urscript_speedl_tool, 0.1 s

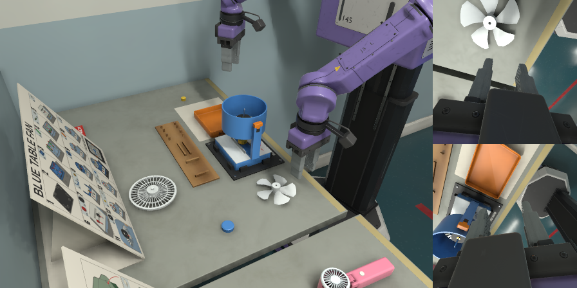R 44 459 994, 0 100 -1, 41 1 91, 50. L 212 574 646, 1 100 0, 80 -1 60, 37. Base. Camera 668, 0 61 79, 100 0 0

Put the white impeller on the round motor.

speedl(in_tool([0.075, 0.114, 0.002, 0.00, 0.00, 0.00]), a=5) # right
rq_move(120) # right
speedl(in_tool([0.078, -0.088, 0.060, -0.01, 0.00, 0.83]), a=5) # left
rq_move(154) # left
set_base([0.000, 0.000, 0.00])
